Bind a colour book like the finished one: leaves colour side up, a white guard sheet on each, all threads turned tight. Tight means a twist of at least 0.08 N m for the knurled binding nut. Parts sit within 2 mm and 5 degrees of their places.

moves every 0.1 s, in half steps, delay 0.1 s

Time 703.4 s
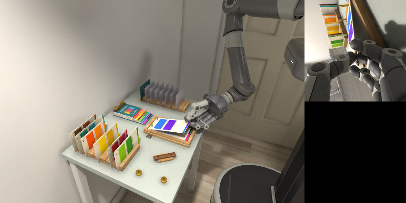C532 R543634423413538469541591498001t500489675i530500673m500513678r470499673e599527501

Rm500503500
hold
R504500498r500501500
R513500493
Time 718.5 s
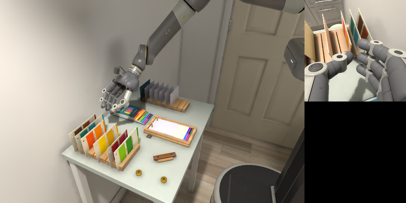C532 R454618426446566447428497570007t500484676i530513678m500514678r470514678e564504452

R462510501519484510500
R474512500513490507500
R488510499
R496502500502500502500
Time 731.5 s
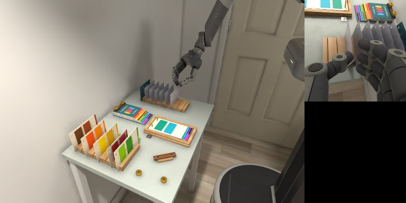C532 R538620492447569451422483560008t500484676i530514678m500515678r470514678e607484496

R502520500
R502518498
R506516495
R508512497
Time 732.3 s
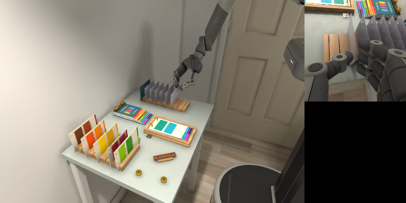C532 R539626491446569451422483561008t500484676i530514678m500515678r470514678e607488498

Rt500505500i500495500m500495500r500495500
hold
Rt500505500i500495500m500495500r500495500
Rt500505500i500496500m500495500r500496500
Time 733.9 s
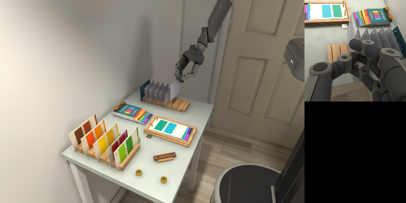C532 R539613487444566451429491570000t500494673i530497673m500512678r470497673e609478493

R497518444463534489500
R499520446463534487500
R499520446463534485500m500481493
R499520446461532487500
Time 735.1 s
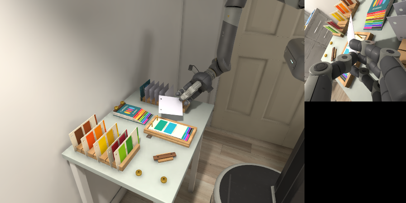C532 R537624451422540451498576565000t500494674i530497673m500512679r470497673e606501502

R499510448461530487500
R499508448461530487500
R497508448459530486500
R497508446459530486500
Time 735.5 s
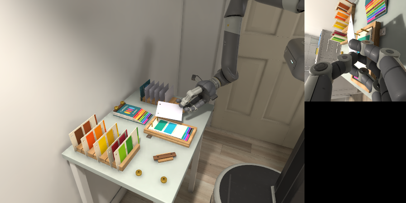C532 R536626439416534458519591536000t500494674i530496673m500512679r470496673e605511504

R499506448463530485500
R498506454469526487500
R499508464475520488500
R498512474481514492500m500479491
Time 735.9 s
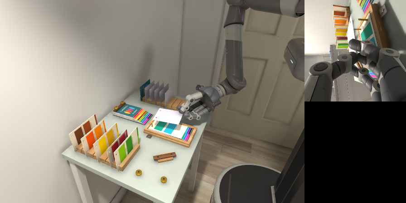C532 R536628430412533467533594507000t500494674i530496673m500512679r470496673e603521504

R499510484490510495500
hold
R502500498
hold
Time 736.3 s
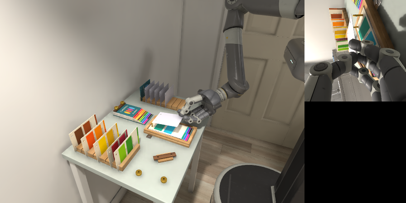C532 R536629428411534470535594501000t500494674i530496673m500512679r470496673e602524503

hold
R490502505
R483502510
R483504510502502500500t500513494m500478490
R487506507
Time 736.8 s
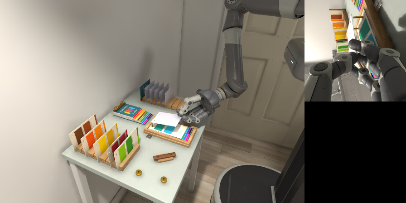C532 R533630429411534470535594501000t500494674i530496673m500512679r470496673e601523503

R490510505
R496512504
R500512500
R500510500500500498500
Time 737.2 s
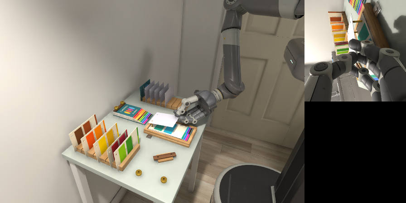C532 R531632430411534471535594502000t500494675i530496673m500512679r470496673e600524502

R498508500497500492500
R498506500495500488500
R498504500493500487500
R496504500493500487500
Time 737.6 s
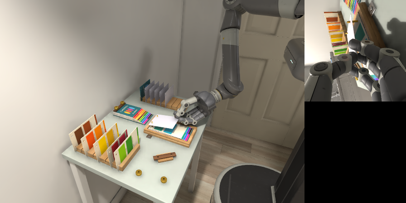C532 R531634430413539469541591499000t500494675i530496673m500512679r470496673e598522501

R496504500495500488500
R496502498
R498500500500500498500i500499500m500477489r500499500
R500500500500500498500
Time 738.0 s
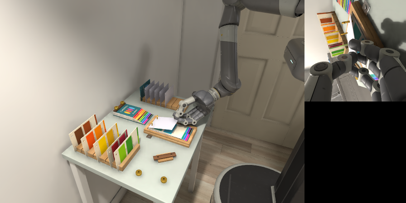C532 R530635430416543468546588496000t500494675i530496673m500512679r470496673e597519499

hold
hold
Rt500507497m500488495
Rt500499500m500499500
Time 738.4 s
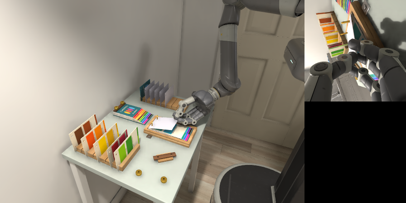C532 R530635430416544468547588496000t500494675i530495673m500512679r470495673e596518499

Rt500498500i500502500m500501500r500502500
Rt500497500i500504500m500502500r500504500
Rt500497499i500505500m500503499r500505500
Rt500494500i500511502m500505499r500511502
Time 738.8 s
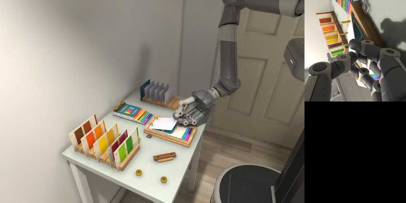C532 R530635430416544468547588496000t500491675i530498673m500514679r470498673e596518499

Rt500494500i500513503r500512503
Rt500495501i500512504m500501500r500512504
Rt500497501i500508503m500498500r500508503
Rt500498501m500497500r500505502
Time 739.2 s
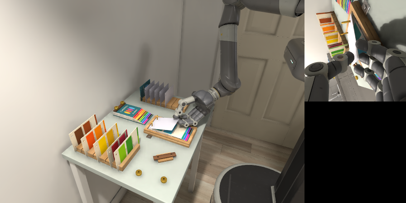C532 R530635430416544468547588496008t500485675i530511677m500517678r470511677e596518499

R504500498i500503501
R514500495
R523500490
R531498485
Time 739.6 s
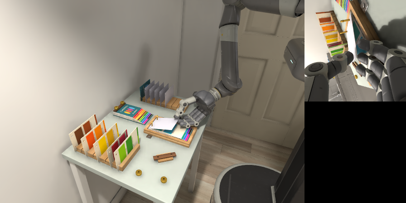C532 R532635429416544468547588496007t500484676i530514678m500514678r470513678e597518499

R531494485r500501500e515512511
R527486490e519504512
R511480493504496504500e504484504
R491478491512488505500
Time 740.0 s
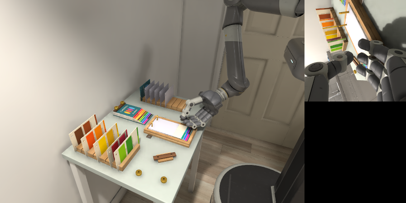C532 R539633426416544468547588497007t500484676i530514678m500514678r470514678e599520502

R473482488521478508500
R461488485529470511500
R457492486533466513500
R456492484533466515500
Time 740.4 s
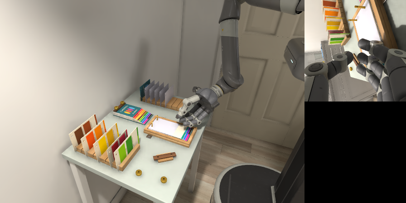C532 R532629423419544461539590521007t500484676i530514678m500514678r470514678e594512497

R458494484533466515500
R459494486533466515500
R457492486534468517500e475472466
R456492484534468517500
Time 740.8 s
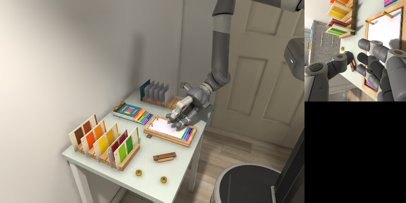C532 R523628420425546452518584551007t500484676i530514678m500514678r470514678e586505488

R458492484534468517500
R459492486534468517500
R459490486534468517500
R459490486534468517500
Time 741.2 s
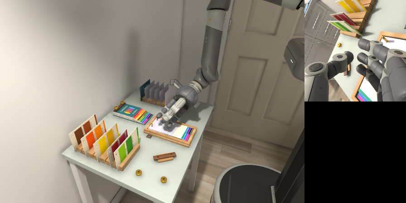C532 R512626416432550446489566575007t500484676i530514678m500514678r470514678e579498477

R458490484534468519500
R460490483534468519500
R460486483534468517500
R460486483534468517500
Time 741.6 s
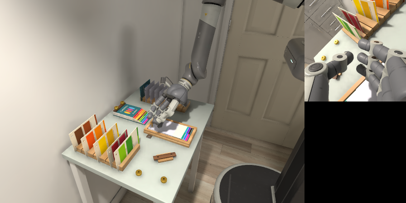C532 R503624412439555443461541582007t500484676i530514678m500514678r470514678e575493468

R460486481536468519500e489478461
R460486481536470519500
R460484481534470519500
R458484482534470519500
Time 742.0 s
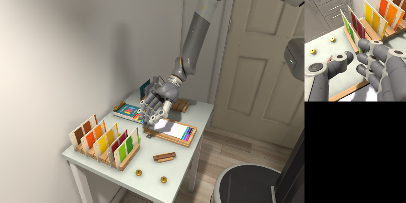C532 R494621408444562445437512577007t500484676i530514678m500514678r470514678e572488459

R462488481534472517500
R466490481531476515500
R473496484525480512500
R481504490517486509500
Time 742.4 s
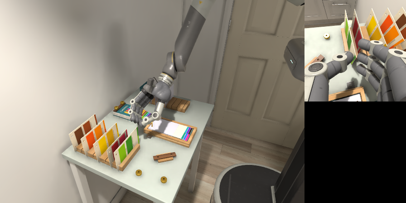C532 R487619404447568449424487563007t500484676i530514678m500514678r470514678e570485450

R490508495510492505500
hold
hold
hold
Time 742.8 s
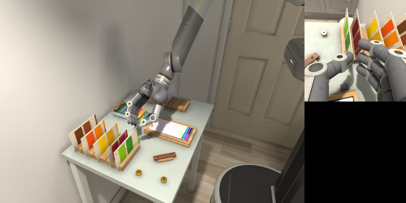C532 R486620404447569450422483560007t500484676i530514678m500514678r470514678e569486448

R500508500
R502518500
R502522498
R502518498
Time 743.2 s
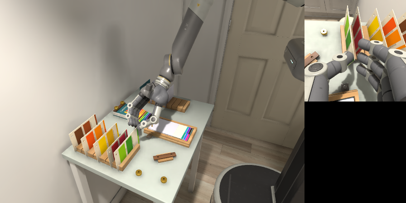C532 R486623403447569450422483560007t500484676i530514678m500514678r470514678e568489448

R506514497
R508512497
R506506497
hold
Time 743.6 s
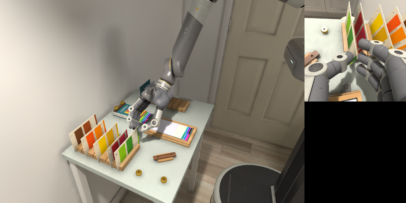C532 R487626403447569450422483560007t500484676i530514678m500514678r470514678e567490448

hold
hold
hold
Rt500505500i500495500m500495500r500496500
hold
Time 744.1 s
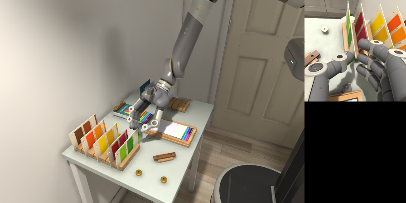C532 R487626403447569450422483560006t500484676i530514678m500514678r470514678e567490448

Rt500505500i500495500m500495500r500496500
Rt500504500i500496500m500495500r500495500
Rt500503499i500499500m500498499r500499500
Rt500511495i500495498m500493497r500496498
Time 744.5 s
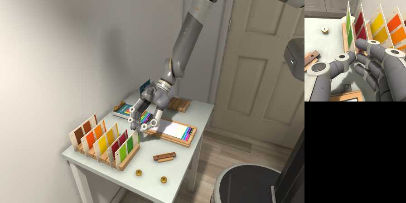C532 R487626403447569450422483560000t500488676i530508678m500510679r470509678e567490448

R500498500t500518490i500492496m500489495r500493496
R500492500t500520489i500491495m500488494r500492496
R500482500i500493497m500485494r500493497
R500472500t500515492m500483493
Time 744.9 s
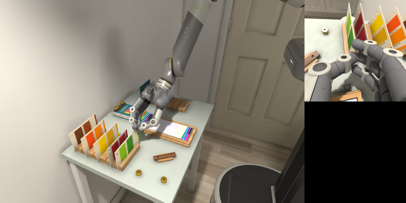C532 R487624403447569450422483560000t500494674i530500674m500513679r470501674e568488448

R500458500t500514493
R500444500
R508452503494504499500m500482493
R519476508484512495500e516486527
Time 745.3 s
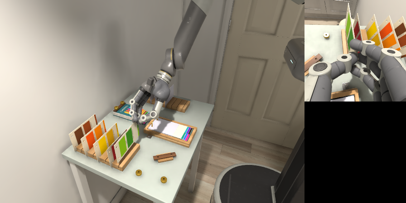C532 R487614403447568450422483560000t500494674i530498673m500513679r470499673e571482447

R531498515473520490500
R542510520465526487500
R548514520461528485500m500481492
R548516520460530483500
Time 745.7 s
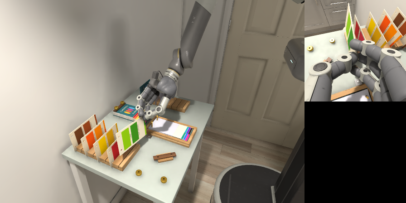C532 R496614407442560445435507576000t500494674i530498673m500513679r470499673e575483458

R548518520460532481500
R550518518460530481500
R548516518460530481500
R548516518462530481500
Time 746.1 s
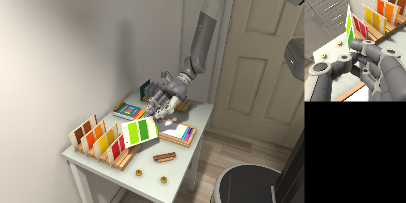C532 R505617410438553443455535582000t500494674i530498673m500513679r470499673e577487466

R548514516462530481500e521534554
R548514516462532481500
R550514516460532481500
R550512516460530481500
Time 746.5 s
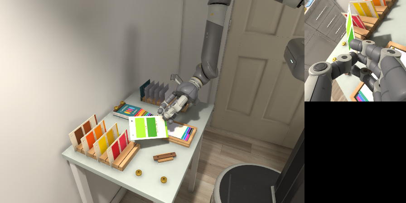C532 R517621414430545445485567573000t500494674i530498673m500513679r470499673e582496480

R548510516462530483500t500513494m500480491
R550510516462532483500
R549510514462534483500
R549510514463534485500
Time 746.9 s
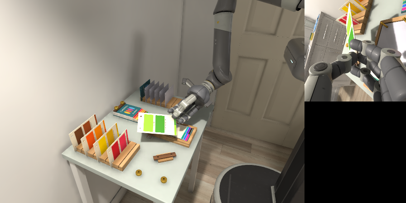C532 R528623418422539451511585551000t500494674i530498673m500512679r470499673e589505490

R549510514461534485500e545556552
R550510516463534487500
R547510514465532489500
R543510510469528491500
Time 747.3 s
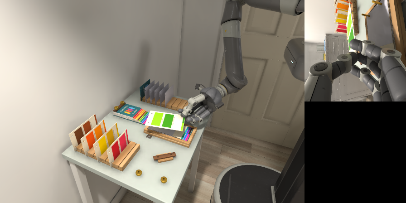C532 R537625421415535460528593523000t500494674i530498673m500512679r470499673e596514499

R535512509475524492500
R525516506484518495500
R514514503490510499500i500499500m500479491r500499500
hold
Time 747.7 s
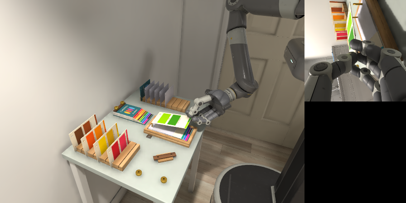C532 R544628423411533469535594501000t500494674i530498673m500512679r470499673e604527505

hold
hold
R490500505502502500500
R483502510
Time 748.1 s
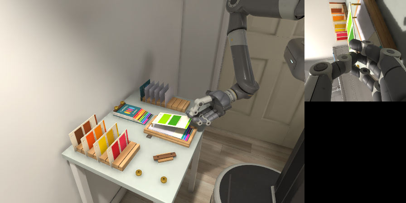C532 R544628423411533469535594501000t500494674i530497673m500512679r470499673e605527505

R483504510
R487506509502500500500m500478490
R490510505
R496512502
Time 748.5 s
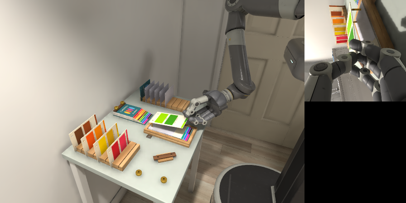C532 R541629425411534470535594502000t500494674i530497673m500512679r470498673e603526504

R500512500
R500510500
R500510498498502498500
R498510498497502494500
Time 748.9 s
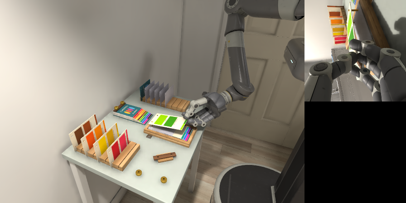C532 R540632425411534470535594502000t500494674i530497673m500512679r470498673e602528504

R498508500497500492500
R498508500497500494500
R498506500497500494500
R498504500
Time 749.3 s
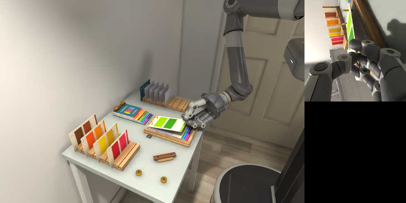C532 R540634425412538470540592499000t500494674i530497673m500512679r470498673e600527502

hold
hold
hold
Rt500506497m500488495
Rt500501500m500499500
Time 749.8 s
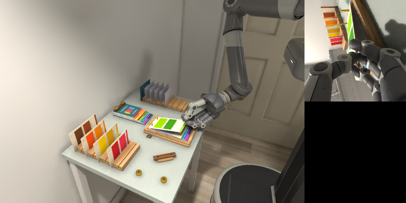C532 R540634425413538470540592499000t500494674i530497673m500512679r470498673e600526502

Rt500498500i500502500m500501500r500502500
Rt500497500i500503500m500503500r500503500
Rt500496499i500505500m500503499r500505500
Rt500494500i500509502m500504499r500507502
